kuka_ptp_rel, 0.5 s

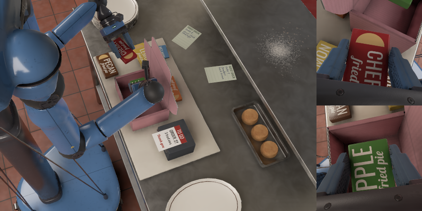R joints -10 -3 112 41 -97 111, 406 -8 131, 2 67 -75, 100 -2 0, 62. L joints 22 -9 115 52 -103 100, 406 164 138, 24 -73 -64, -95 -31 0, 62. Torso joints 830. Base. Camera 141 -751 1327, 22 45 -86, 93 -37 4

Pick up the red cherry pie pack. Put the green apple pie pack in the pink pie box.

R: PTP_REL {A1 -2.22, A2 -0.53, A3 -7.40, A4 -0.76, A5 7.38, A6 -3.54}
R: GRIP(58.0)
L: PTP_REL {A1 0.02, A2 0.06, A3 -0.08, A4 0.01, A5 -0.01, A6 -0.01}
L: GRIP(58.0)
